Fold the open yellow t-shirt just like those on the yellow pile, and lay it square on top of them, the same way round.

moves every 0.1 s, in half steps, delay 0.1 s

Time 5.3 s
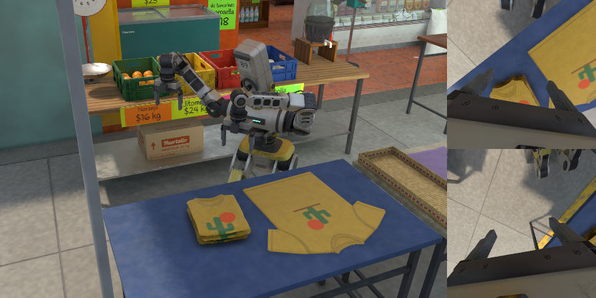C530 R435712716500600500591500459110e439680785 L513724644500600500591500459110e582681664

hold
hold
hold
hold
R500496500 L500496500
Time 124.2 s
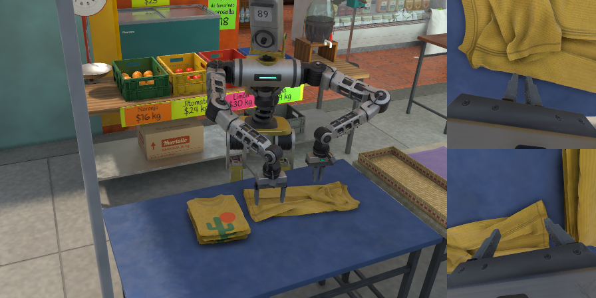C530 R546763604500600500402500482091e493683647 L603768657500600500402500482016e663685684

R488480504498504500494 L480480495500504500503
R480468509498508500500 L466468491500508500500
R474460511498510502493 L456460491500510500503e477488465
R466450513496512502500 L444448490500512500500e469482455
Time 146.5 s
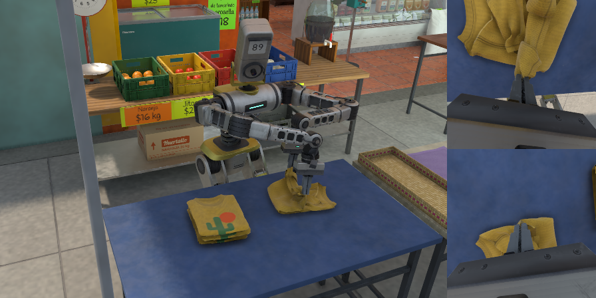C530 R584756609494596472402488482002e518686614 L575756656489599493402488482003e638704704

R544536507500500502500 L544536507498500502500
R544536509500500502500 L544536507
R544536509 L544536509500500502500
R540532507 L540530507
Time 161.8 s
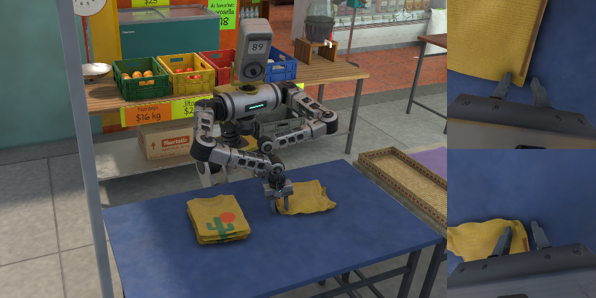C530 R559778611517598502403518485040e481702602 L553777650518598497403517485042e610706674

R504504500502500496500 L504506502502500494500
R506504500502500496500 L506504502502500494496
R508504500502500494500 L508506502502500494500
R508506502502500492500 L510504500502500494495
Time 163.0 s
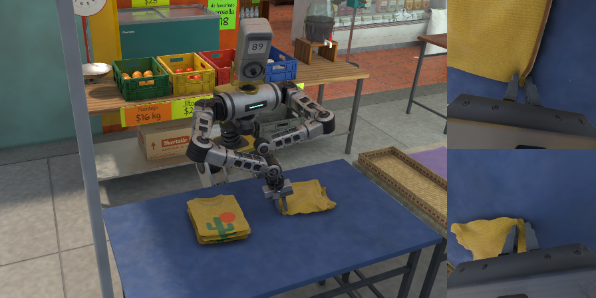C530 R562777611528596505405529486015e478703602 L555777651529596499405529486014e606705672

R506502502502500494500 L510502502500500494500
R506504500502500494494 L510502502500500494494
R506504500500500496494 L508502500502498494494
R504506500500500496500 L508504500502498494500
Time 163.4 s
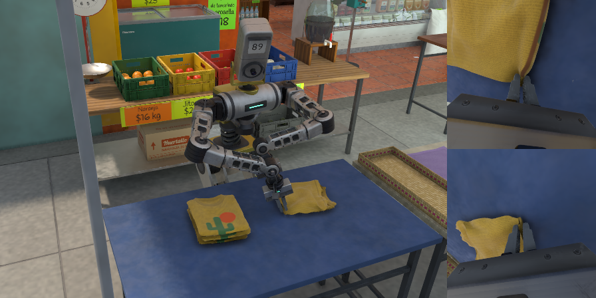C530 R563777611532594505407533486008e476703602 L556777651532595499406532486008e605704671

hold
hold
hold
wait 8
R502498498 L506496502
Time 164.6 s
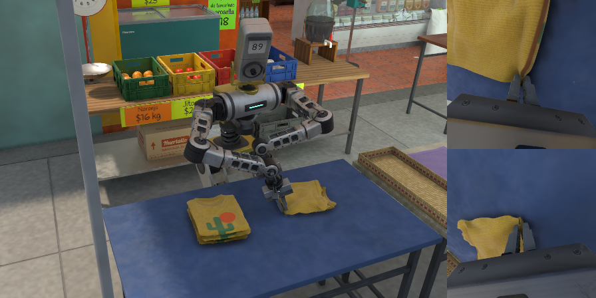C530 R563777611534594505407535486007e476704602 L556777651534594500407534486008e604704671

R504490500 L508486502502500498500
R506476500 L510474502
R508462502 L510462502
R512452502498500502500 L512450502
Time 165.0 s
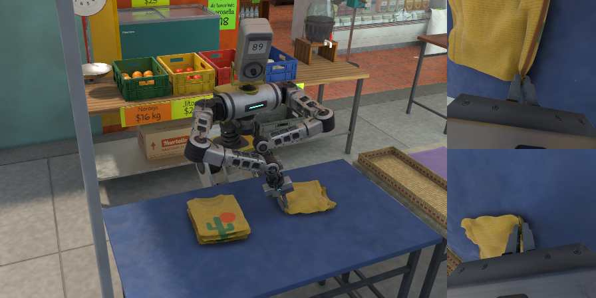C530 R564772611534594506407534486006e476702602 L558772651535594500407534486007e606701671

R516446502498500504500 L516446502500500502500
R520442501500500504500 L520444501
R522442503500500504500e526464501 L520444503500500504500
R522444503498500504500 L522444503498500504500
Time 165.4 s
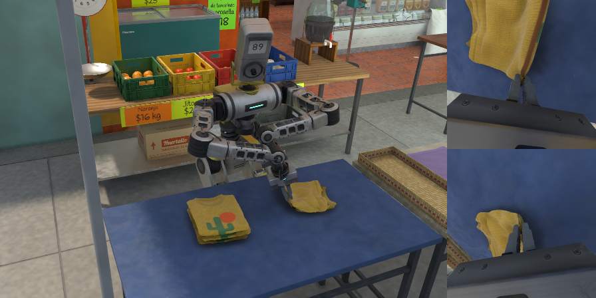C530 R568760612531595505406532486006e480695602 L562760652533594500406533486007e611695674

R522446503498502504500 L524444503498500504500
R524444503496502504500 L522444503496500504500e527442525
R524446503494502506500 L522446503494500504500e523438527
R524444503492502504500 L522446503494502504500e527450531
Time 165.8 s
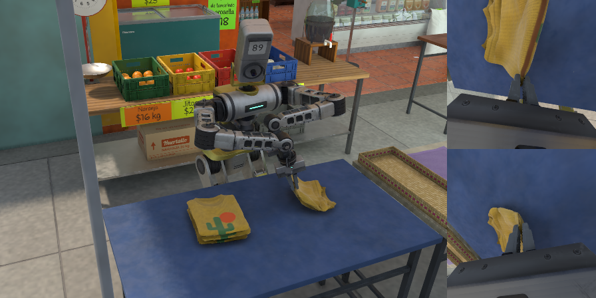C530 R572749613528596502405528486006e484690603 L566749652530595497406529485007e616688678

R522446503494502504500 L522446503494502504500e531468533
R520444501494502504500 L522444503494502504500
R518444501494502504500 L520444503494502504500
R514442502494502504500 L520442503494504504500
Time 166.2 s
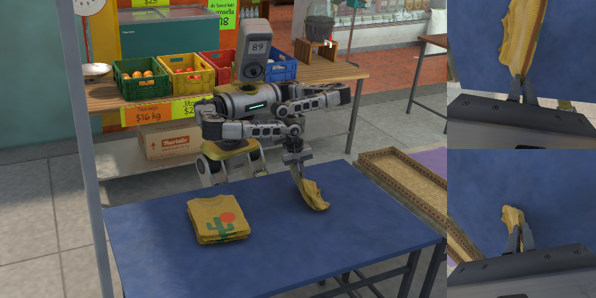C530 R577736613525597497404524486006e492681605 L572736653526596492404525486007e623678687

R512440502494504504500 L518440503494504504500
R512440502494506502500 L516440502496504502500e515468532
R508442500494506502500 L514442502496506502500e507452536
R500448500494510500500 L508446500496510500500e501456530
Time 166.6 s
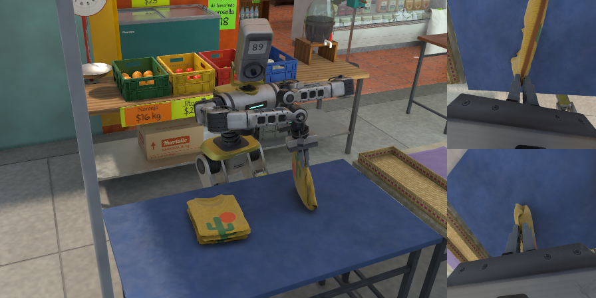C530 R580723614522597492403521489006e496675608 L575723654523596487403522488007e626671694

R492452498496514498500 L502452498496514496500e496470516
R478456497498518496500 L496456496498518494500e492478506
R466458495498522494500 L494458496498520494500e490478504
R458466495498522492500 L492466496498522492500e488472508
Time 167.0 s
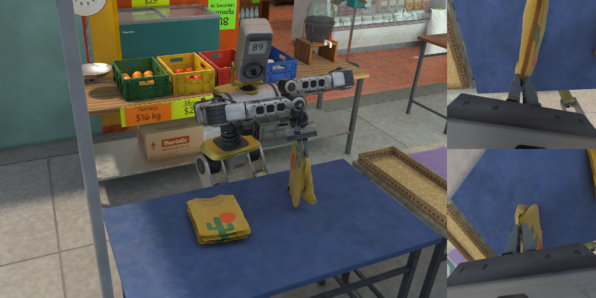C530 R575713613524596487403524501006e492669609 L575713653525595482403525500007e625665697

R456472495498520492500 L492474496500522492500e484466510
R456480495500520492500 L490480494500520490500e482472505
R456486497500520490500 L488486492500520490500e484482494
R456490497500520488500 L486490490500520490500
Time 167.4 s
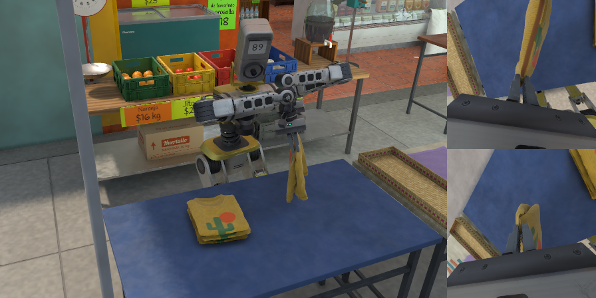C530 R567709612527595483405529513006e484668609 L573709652528594478406531513007e622660698

R454490497500520488500 L484490488500520488500
R454492495502520490500 L482492489500520488500
R452494495502520490500 L478492489500518488500
R452496495500520488500 L478494487500518490500e470480493
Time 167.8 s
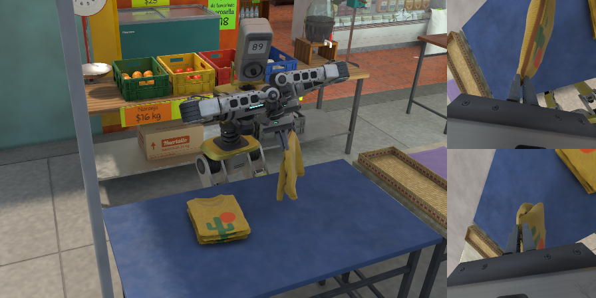C530 R557707611532592478411537527006e471668609 L569707650532591474412538527007e618658695

R450496496500518488500e438508512 L476496485500520490500e468472499
R448496496500518488500 L476498485500520488500e468476495
R448498496500518488500 L476498485498520486500
R448500494498518488500 L473498481498518486500
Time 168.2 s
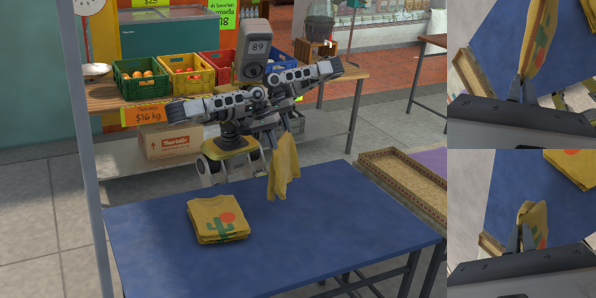C530 R546706610537589473420545539006e458670611 L564706647535588469420546539007e611653693

R446498494498520488500 L471498479498518488500
R444500494498520488500 L469500477498518488500
R444500494498518488500 L467500477498518488500
R450500492498516490500 L469500477498516488500
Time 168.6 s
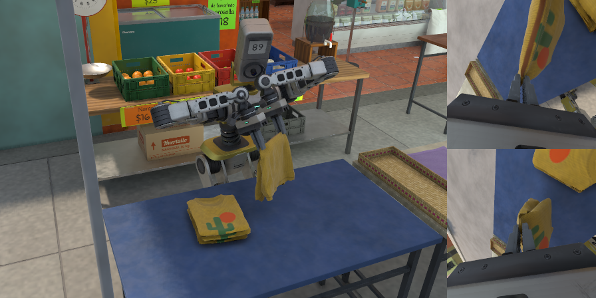C530 R533706609542584465432554550006e441678616 L557706641539583461432555549007e602651688

R458500493498514490500 L473500481498514490500
R468502495500510492500 L482500485498510492500
R478502497500506496500 L488502488498508496500
R488500498
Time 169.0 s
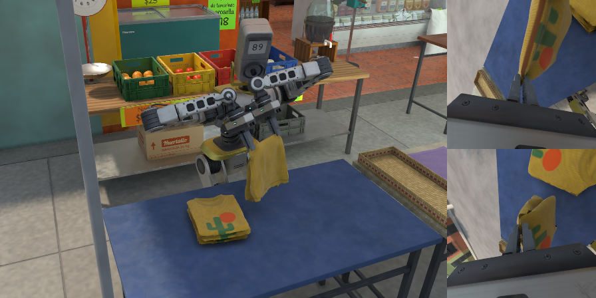C530 R526706608544581462439558554006e433683620 L553706638541580457440559554006e597651686

R496500500500502500500 L498500498
hold
hold
hold
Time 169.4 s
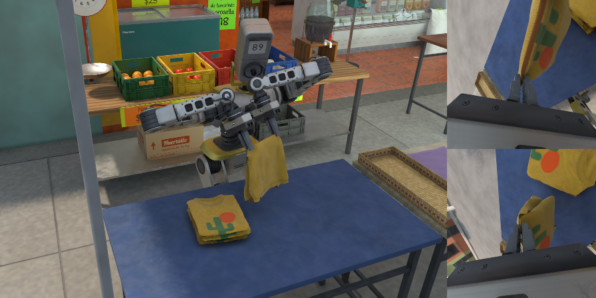C530 R525706608543581461440558555006e433683620 L552706638540580457440559554006e597651686

hold
hold
hold
hold
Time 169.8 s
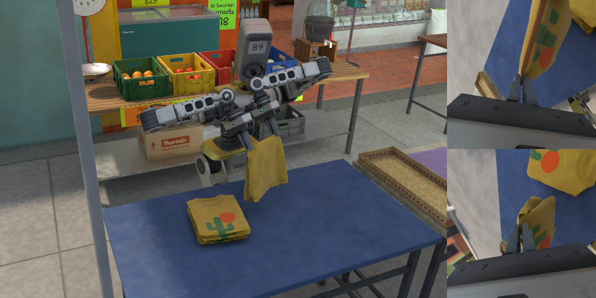C530 R525706608543581461440558555006e433683620 L552706638540581457440559554006e597651686

hold
L500500500500500498500
hold
hold
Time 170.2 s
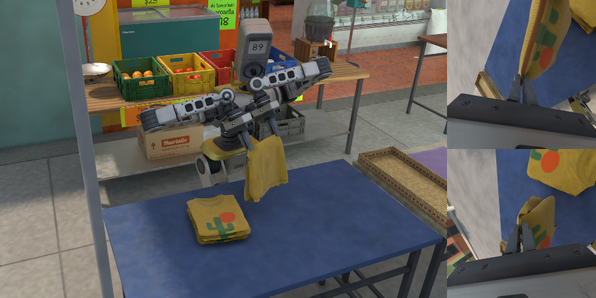C530 R525706608543581461440558555006e433683620 L552706638541580457440560554006e597651686

hold
hold
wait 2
R500492500 L500494500
R500484500 L500486500
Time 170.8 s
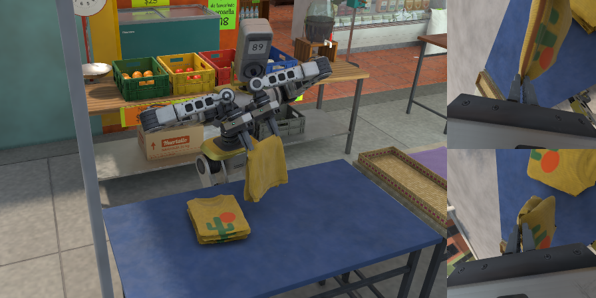C530 R525706608543581461440558555006e433683620 L552705638541580457440560554006e597651686

R500480500 L500480502
R500482500 L500480502
R500482500 L500482500
R500486500 L502486498
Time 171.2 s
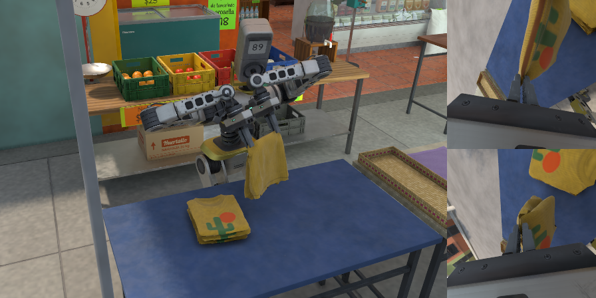C530 R525702608543581461440558555006e434681620 L552701638541580457440560554006e597650687

R500492500 L500492500
hold
hold
L500500500
